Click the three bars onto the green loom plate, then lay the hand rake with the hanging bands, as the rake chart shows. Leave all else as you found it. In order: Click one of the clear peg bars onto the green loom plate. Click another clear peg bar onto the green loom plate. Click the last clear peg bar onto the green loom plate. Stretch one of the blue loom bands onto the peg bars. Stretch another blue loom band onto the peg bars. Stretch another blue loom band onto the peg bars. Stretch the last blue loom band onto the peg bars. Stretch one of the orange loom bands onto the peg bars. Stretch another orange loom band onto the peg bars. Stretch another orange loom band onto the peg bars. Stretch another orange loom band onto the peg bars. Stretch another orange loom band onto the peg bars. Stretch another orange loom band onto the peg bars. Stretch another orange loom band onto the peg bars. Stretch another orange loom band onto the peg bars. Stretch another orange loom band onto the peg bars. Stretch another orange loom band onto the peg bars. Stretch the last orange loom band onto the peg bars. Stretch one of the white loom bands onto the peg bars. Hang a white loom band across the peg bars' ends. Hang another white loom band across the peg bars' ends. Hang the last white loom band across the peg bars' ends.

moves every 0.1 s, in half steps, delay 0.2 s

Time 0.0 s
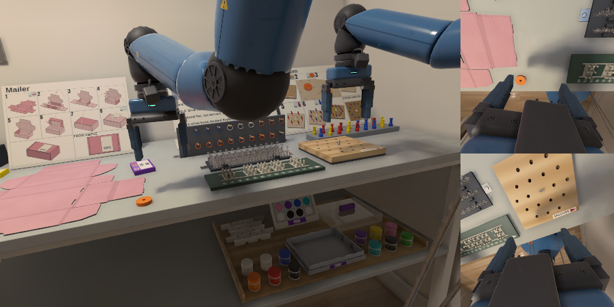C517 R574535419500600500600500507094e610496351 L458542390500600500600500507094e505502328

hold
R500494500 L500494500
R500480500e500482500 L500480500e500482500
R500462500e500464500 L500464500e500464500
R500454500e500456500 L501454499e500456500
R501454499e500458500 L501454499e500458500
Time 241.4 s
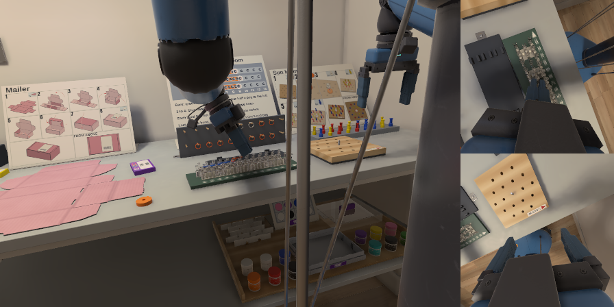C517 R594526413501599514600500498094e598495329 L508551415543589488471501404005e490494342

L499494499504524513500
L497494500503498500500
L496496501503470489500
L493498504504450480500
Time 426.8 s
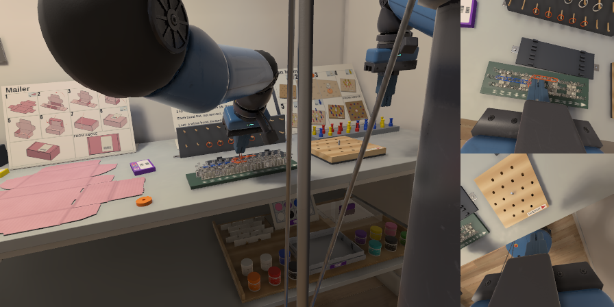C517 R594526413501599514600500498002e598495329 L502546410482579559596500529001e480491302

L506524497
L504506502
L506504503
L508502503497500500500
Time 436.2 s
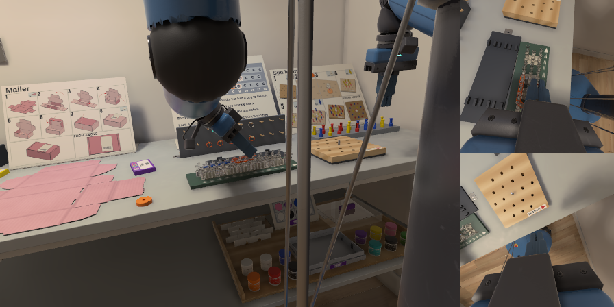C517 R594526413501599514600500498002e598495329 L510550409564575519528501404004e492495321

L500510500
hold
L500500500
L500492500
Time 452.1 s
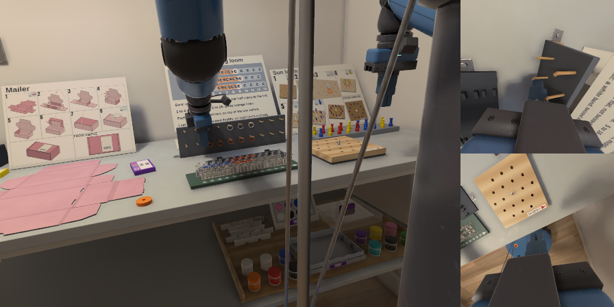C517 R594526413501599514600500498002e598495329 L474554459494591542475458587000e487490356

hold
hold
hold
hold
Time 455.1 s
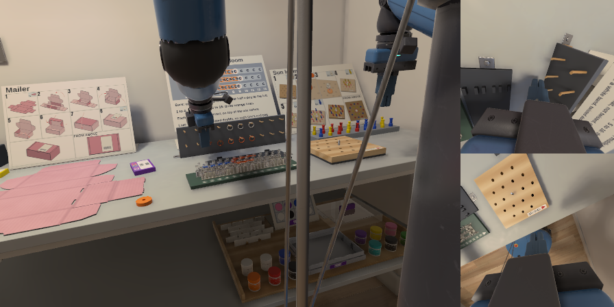C517 R594526413501599514600500498002e598495330 L476553451495592538471462588001e488492350

L518494478464476490500
L517496477466480493500
L515496475475486496500
L517494474484490501500
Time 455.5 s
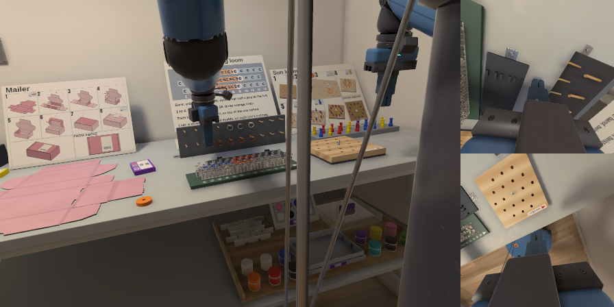C517 R594526413501599514600500498002e598495329 L479552446498599513453488587001e488489359

L518494475490496504500
L517494477494500505500
L515496478497500506500
L517496477498500504500
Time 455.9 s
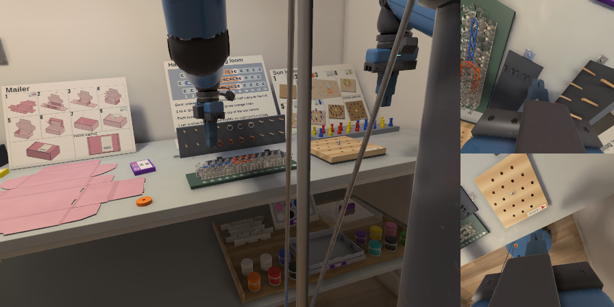C517 R594526413501599514600500498002e598495329 L483551440497600498446500584001e489488362

L515496475497500503500
L517496474496500504500
L517496474497500506500
L515496478497500506500
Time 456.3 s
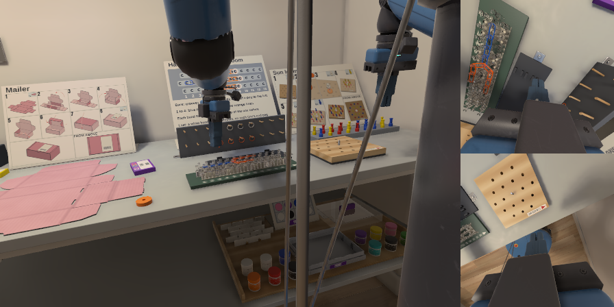C517 R594526413501599514600500498002e598495329 L486550435494600496446500584001e491490357

L517496477496500504500
L515496475496500504500
L515496475497500506500
L517496477497500506500
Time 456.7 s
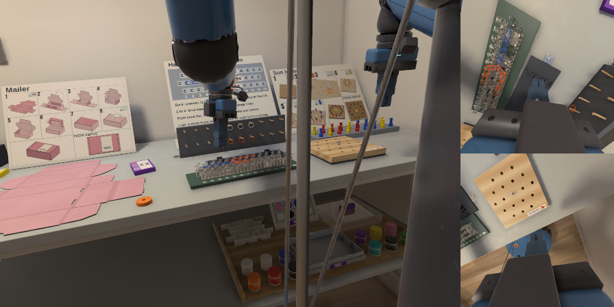C517 R594526413501599514600500498002e598495329 L490549430490599493446500584001e492491354

L517494477496500504500
L517494477496500504500
L514496477497500506500
L515496475497500506500
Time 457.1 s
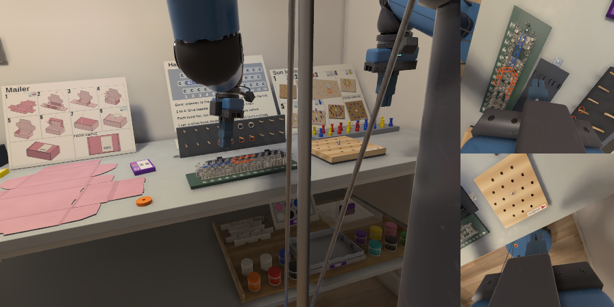C517 R594526413501599514600500498002e598495329 L493548425486599491446500584001e493492350

L517496477496500504500
L517496477497500503500
L515496475498500504500
L514496477498504504500
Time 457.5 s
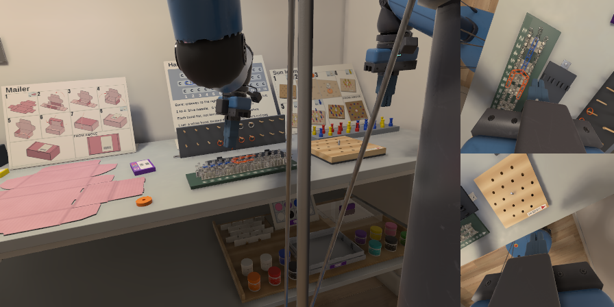C517 R594526413501599514600500498002e598495329 L496547420482598489446500584001e494493347

L513496482500514503500
L512498484503528500500
L509498489506542497500
L504498496509554498500
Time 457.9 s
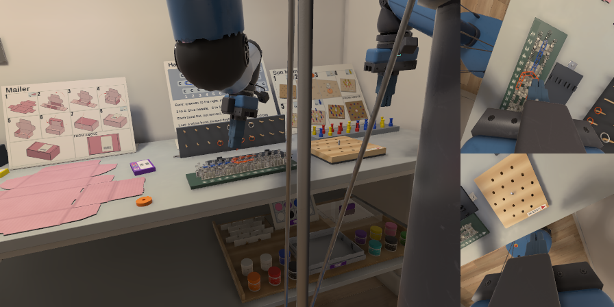C517 R594526413501599514600500498002e598495329 L500546414479597489450499587001e495494343

L501498499513560499500
L504500499513564502500
L506498497513564505500
L504498496514564509500
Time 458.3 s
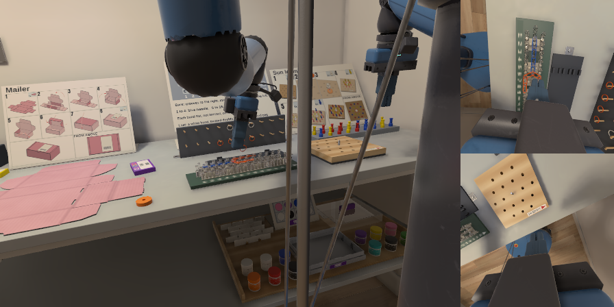C517 R594526413501599514600500498002e598495329 L501546413479598504487493599001e493495334

L506496497514564512500
L509496498514562515500
L510496499513560518500
L510496499513560520500
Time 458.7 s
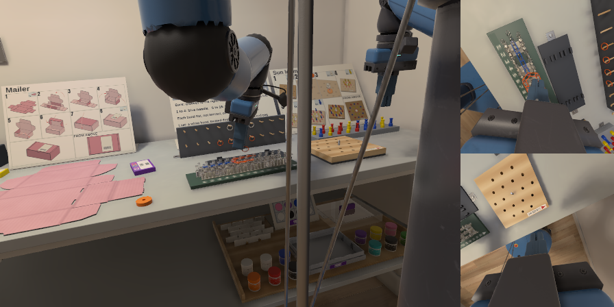C517 R594526413501599514600500498002e598495329 L502546412479595524537485592001e490495322

L511496498515560525500
L512496495514558527500
L510496493512550527500
L509496495512544525500
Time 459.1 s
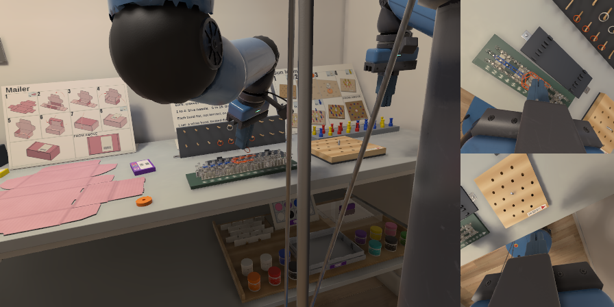C517 R594526413501599514600500498002e598495329 L505545412481588544576486563001e485494313

L507502496509532519500
L506506497507520513500
L503512497501510507500
L499512499
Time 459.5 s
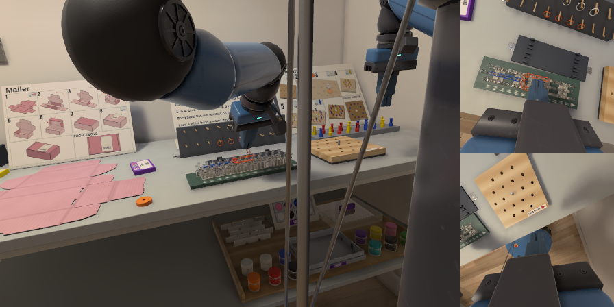C517 R594526413501599514600500498002e598495329 L507544411482580557594497534001e481493306

L500506500500500500500
L500502500
hold
hold
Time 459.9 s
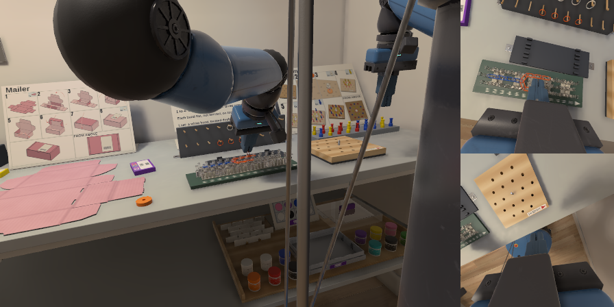C517 R594526413501599514600500498002e598495329 L507546411482579559596501529001e480492306

hold
L501504501501500499500
L500510503503500500500
L501514501
L503512503
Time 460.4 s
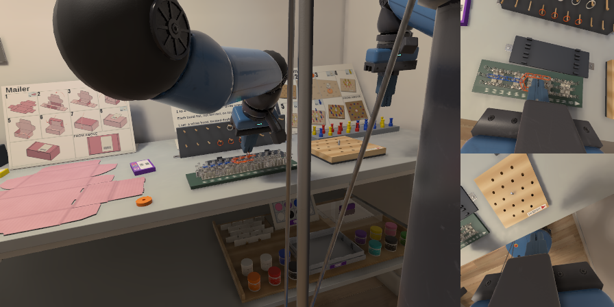C517 R594526413501599514600500498002e598495329 L507547411482579559596500529001e480492306

L504510502
L507510502
L508504503499500499500
L510502505
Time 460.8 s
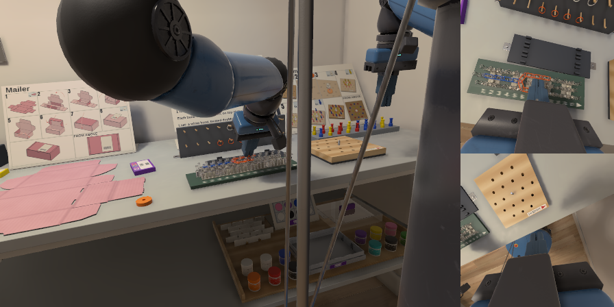C517 R594526413501599514600500498002e598495329 L507550411482578560596500529001e480492307

L511500503496500498500
L511500503496500498500
L514500506494500497500
L511502503493500498500
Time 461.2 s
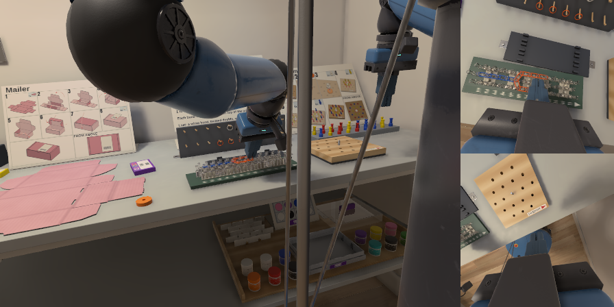C517 R594526413501599514600500498002e598495329 L509550412482579558596500529001e481493308

L508500503490500498500
L506500503486500497500
L503500503485500495500
L503500503483500494500
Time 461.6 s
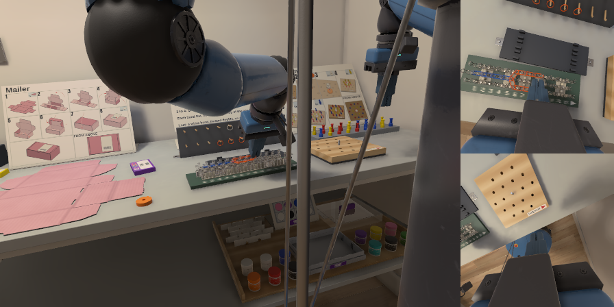C517 R594526413501599514600500498002e598495329 L512551413484582554596500529001e483494312

L503502503483500494500
L501502501485500495500
L503500503485500495500
L504502502485500495500
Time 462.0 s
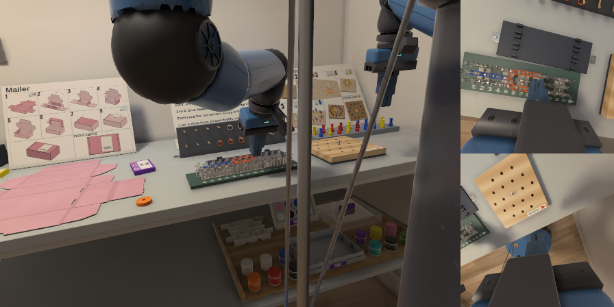C517 R594526413501599514600500498002e598495329 L513551414487589543596500529001e486495316

L504502502485500495500
L503502500485500495500
L503500503485500495500
L503500503485500495500
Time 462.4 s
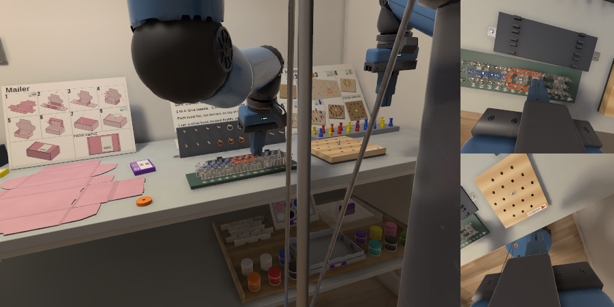C517 R594526413501599514600500498002e598495329 L513551414490594532596500529001e489495321

L504502502485498495500
L504502502485500495500
L503500503485500495500
L503502503483500494500
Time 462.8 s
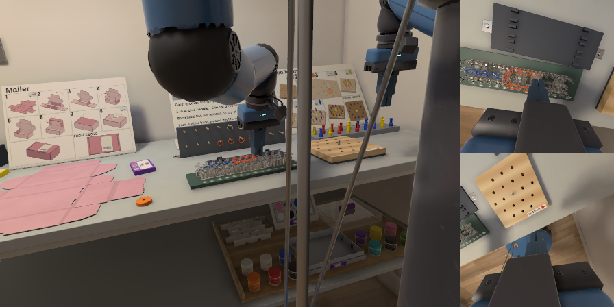C517 R594526413501599514600500498002e598495329 L514552414494598521596500530001e491495326

L504502502483500494500
L504502502485500495500
L503502500486500497500
L503500500487500495500
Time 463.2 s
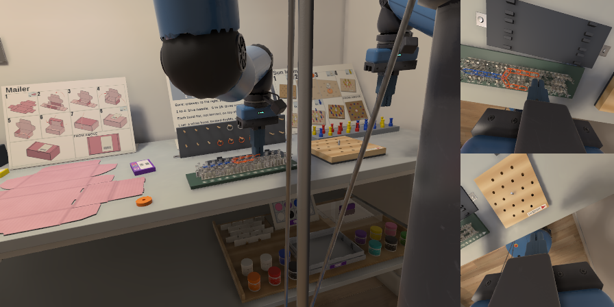C517 R594526413501599514600500498002e598495329 L515552415498600509596499529001e493495333

L503502497493500498500
L503502492
L505500490500506500500
L505500490500512500500
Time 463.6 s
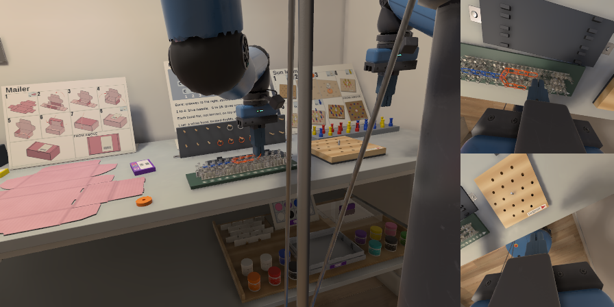C517 R594526413501599514600500498002e598495329 L515553414500600500596500529001e494495337

L505500493500524500500
L503500497500536500500
L506500500500550500500
L508500500500562500500
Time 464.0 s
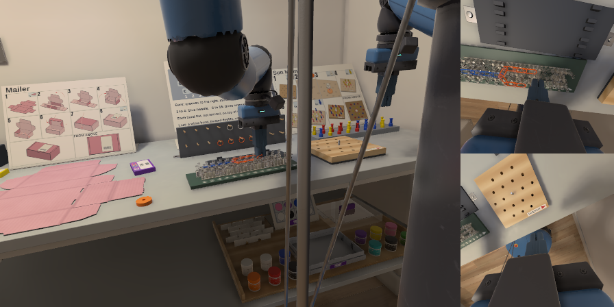C517 R594526413501599514600500498002e598495329 L516553413500600500598500519001e494495336

L507500499500568500500
L509500498500572500500
L509500495500572500500
L506500495500572500500
